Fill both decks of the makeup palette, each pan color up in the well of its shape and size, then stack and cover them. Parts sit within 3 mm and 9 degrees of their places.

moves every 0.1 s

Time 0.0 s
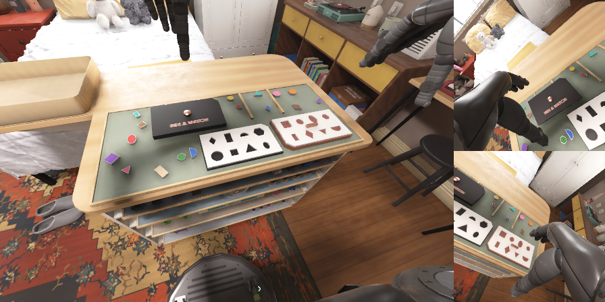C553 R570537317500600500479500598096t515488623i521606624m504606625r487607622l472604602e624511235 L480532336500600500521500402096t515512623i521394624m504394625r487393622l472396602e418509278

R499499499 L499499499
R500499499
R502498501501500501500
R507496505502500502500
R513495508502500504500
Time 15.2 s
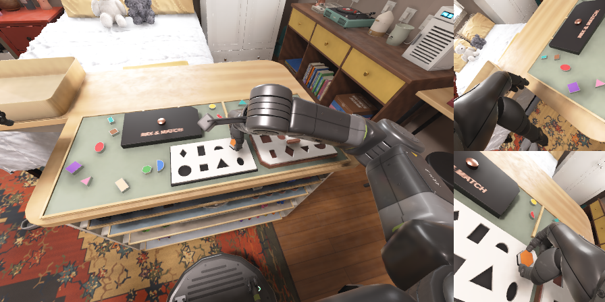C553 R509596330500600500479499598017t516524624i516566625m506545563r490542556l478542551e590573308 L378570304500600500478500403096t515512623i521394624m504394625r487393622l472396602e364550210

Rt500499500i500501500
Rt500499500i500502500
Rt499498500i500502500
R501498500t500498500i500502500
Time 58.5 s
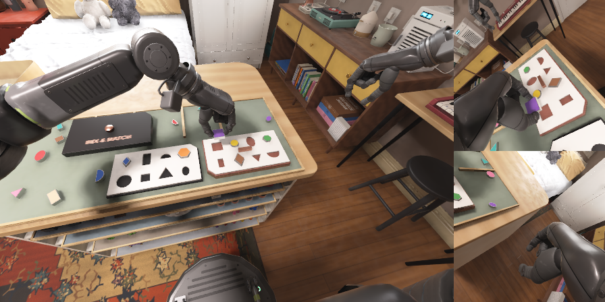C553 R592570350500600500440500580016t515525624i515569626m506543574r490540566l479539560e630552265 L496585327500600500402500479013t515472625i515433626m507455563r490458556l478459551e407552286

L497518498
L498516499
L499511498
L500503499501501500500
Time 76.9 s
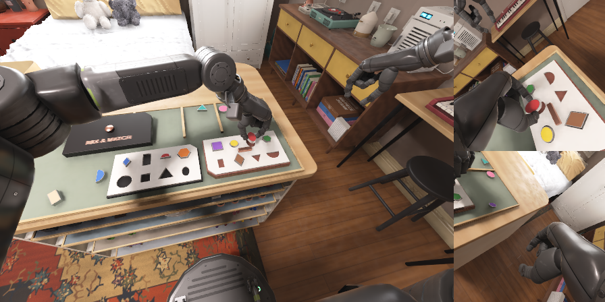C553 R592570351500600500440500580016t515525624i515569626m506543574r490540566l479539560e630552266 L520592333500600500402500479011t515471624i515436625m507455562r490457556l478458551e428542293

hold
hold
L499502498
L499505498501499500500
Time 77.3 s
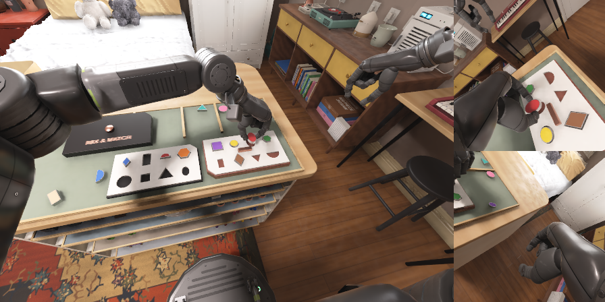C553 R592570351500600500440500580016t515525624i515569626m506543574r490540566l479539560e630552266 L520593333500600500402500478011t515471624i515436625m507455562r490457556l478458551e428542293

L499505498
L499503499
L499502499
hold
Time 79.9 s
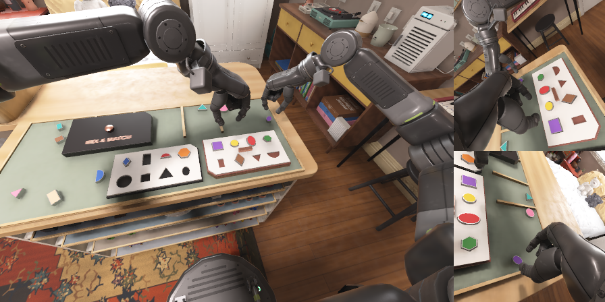C553 R540591360500600500410500543012t515527624i515566626m507543574r490540566l478539559e610564295 L501573328500600501408500460017t515476624i515430625m506457572r490460563l478460557e409528283

R499512499 L439489488499484500500m500500502r500500502l500500502e452491467
L437493488500484500500r500500502e455494463
L437498487500484500500r500500502e456499460
L438498487500484501500l501500501
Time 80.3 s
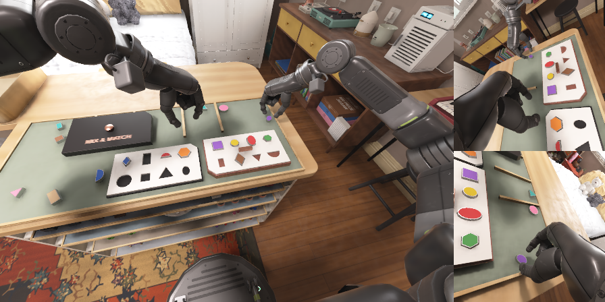C553 R539595360500600500410500543012t515527624i515566626m507543574r490540566l478539559e610566295 L475570324500600501420501440018t514476625i515430625m506457574r490460565l478461559e389526267

L437498487499483501500
L437500487499483500500
L437500487500483500500e470510454
L437499487500484500500e475510454
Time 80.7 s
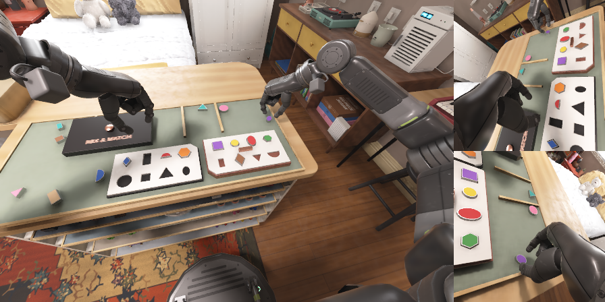C553 R540595361500600500410500543012t515527624i515566626m507543574r490540566l478539559e610566295 L449570319500600501438501422018t514476625i515430625m506457574r490460566l479461560e374530248

L438498487499484501500e479513457
L438499488499484501500e482514457
L439499488500484500500
L440499488500484500500
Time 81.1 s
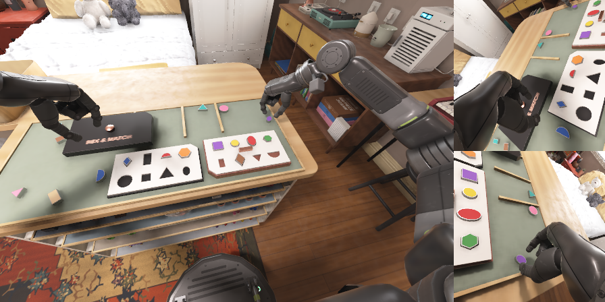C553 R540595361500600500410500543012t515527624i515566626m507543574r490540566l478539559e610566295 L423570314501600501458501409018t514476625i515430625m506457574r490460566l479461560e366536230

L446499489500485501500
L454499491500488501500
L467499493499491501500
L476499495499493500500
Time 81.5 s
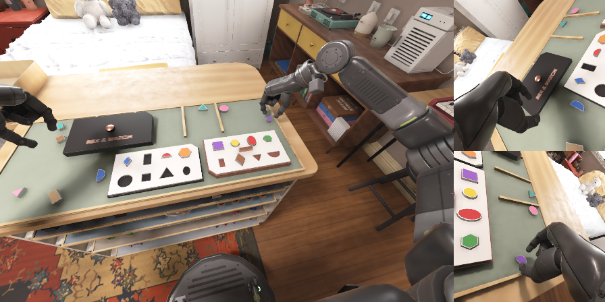C553 R540595361500600500410500543012t515527624i515566626m507543574r490540566l478539559e610566296 L403570310500600500475500403018t514476625i515430625m506457574r490460566l479461560e364541219

L488498497
hold
hold
L501499499
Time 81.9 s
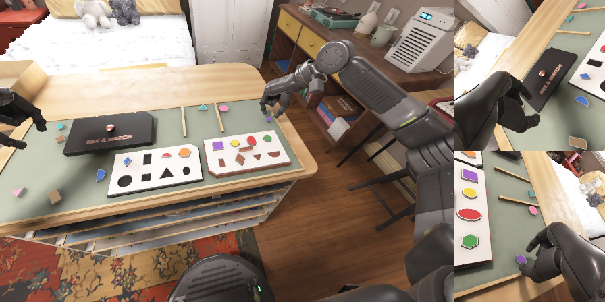C553 R540595361500600500410500543012t515527624i515566626m507543574r490540566l478539559e610566296 L400570310501600500478500402018t514476625i515430625m506457574r490460566l479461560e364542217

hold
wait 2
L501499500
L502499500
hold
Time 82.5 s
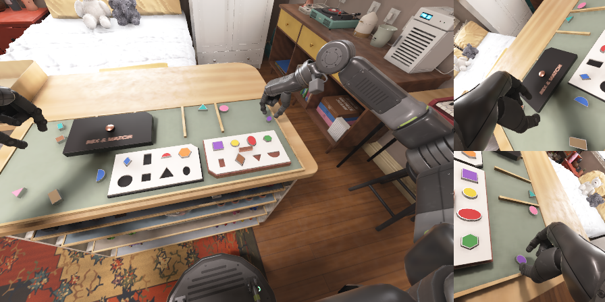C553 R540595361500600500410500543012t515527624i515566626m507543574r490540566l478539559e610566296 L400570310500600500478500402018t514476625i515430625m506457574r490460566l479461560e364542217

hold
hold
R501506499500499501500
R502513499
R502514499500499500500
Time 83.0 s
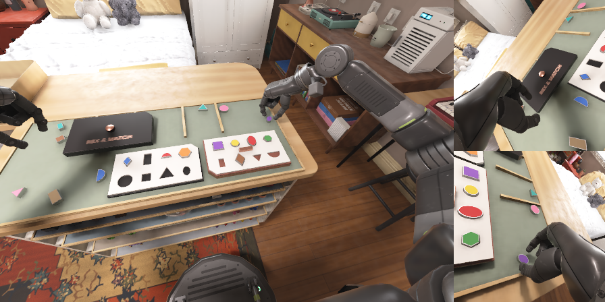C553 R540598361500600500409500542012t515527624i515566626m507543574r490540566l478539559e611567295 L400570310500600500478500402018t515476625i515430625m506457574r490460566l479461560e364542218

R501510499 L500499499
R500505499
hold
hold
Rt500503500i500497500
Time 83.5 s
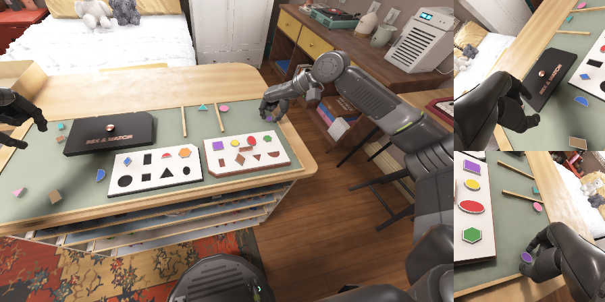C553 R540600361500600500409500542012t515527624i515566625m507543574r490540566l478539559e611568295 L400570310500600500478500402018t514476625i515430625m506457574r490460566l479461560e364542218

R500499499t500505500i501495500
Rt500505500i501495500
R501500499t500504500i501494500
Rt500504500i501493500
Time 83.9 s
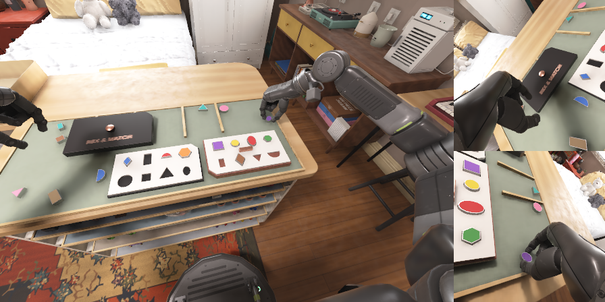C553 R540600361500600500409500542006t515532624i516563626m507543574r490540566l478539559e611568295 L400570310501600500478500402018t514476625i515430625m506457574r490460566l479461560e364542217

Rt500501500i500496499
Rt500505498i501492497m500500499r500500499l501500499
Rt500508497i501490496m500500497r500500497l501500497
hold
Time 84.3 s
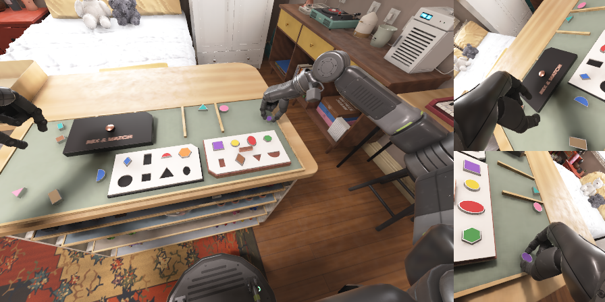C553 R540600361500600500409500542005t515533624i515561625m507544572r490540564l479540557e611568295 L400570310500600500478500402018t514476625i515430625m506457574r490460566l479461560e364542217

R501498499t501509498m500500497r500500497l501500497
R500490498m500500497r500500497
R497480496501499500500t501507498i501492498m500500497l500500498
R487475488501496500500t501505499i501495499m500500497r500500497l500500498
